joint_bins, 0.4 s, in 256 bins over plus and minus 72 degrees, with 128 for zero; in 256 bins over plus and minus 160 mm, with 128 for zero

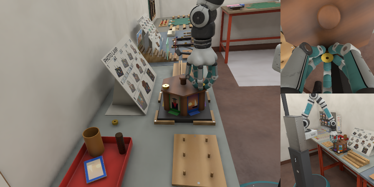R joints 47 19 135 0 26 145, 309 -264 136, 0 0 -100, -98 21 0, 24, tips 0 -20 147, 18 -7 147, 11 16 147, -12 17 148, -19 -6 147. Torso joints 749. Base. Camera 608 387 502, -8 -87 -48, -98 15 -12

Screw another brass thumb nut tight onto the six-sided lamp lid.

128 128 129 128 127 110 50 128 125 128 131 127 128 131 131 128 126 132 128 124 127 128 128 128 128 128
